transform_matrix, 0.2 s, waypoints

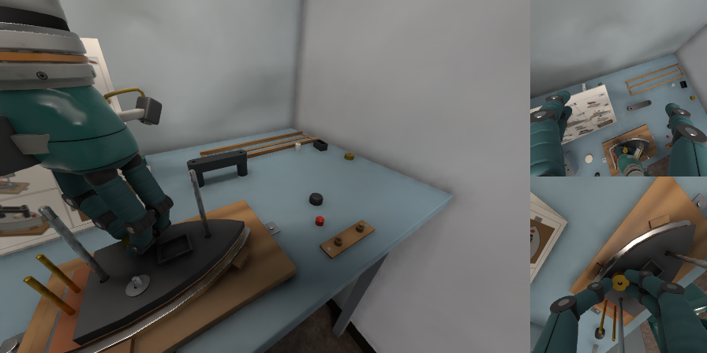R 352 118 68, 0 0 -100, -41 -91 0, 16, tips 0 -16 145, 12 16 147, -12 16 146. L 539 183 402, 50 -6 -86, -1 -100 6, 126, tips 0 75 145, 12 -74 147, -12 -74 147. Base. Head -8 32. Camera 196 -12 226, 84 -12 -53, -14 -99 0
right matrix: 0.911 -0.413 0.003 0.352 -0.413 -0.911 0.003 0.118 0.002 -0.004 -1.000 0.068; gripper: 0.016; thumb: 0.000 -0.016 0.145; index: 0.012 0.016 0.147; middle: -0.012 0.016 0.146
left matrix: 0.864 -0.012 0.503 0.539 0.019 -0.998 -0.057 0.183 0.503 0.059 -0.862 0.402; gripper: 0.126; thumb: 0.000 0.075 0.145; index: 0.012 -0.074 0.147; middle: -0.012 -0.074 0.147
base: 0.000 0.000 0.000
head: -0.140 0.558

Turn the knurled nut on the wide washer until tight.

right matrix: 0.434 -0.901 0.004 0.353 -0.901 -0.434 0.001 0.117 0.001 -0.004 -1.000 0.069; gripper: 0.001; thumb: 0.000 -0.010 0.143; index: 0.012 0.010 0.145; middle: -0.012 0.010 0.144
left matrix: 0.864 -0.012 0.503 0.539 0.019 -0.998 -0.057 0.182 0.503 0.059 -0.862 0.403
head: -0.157 0.541
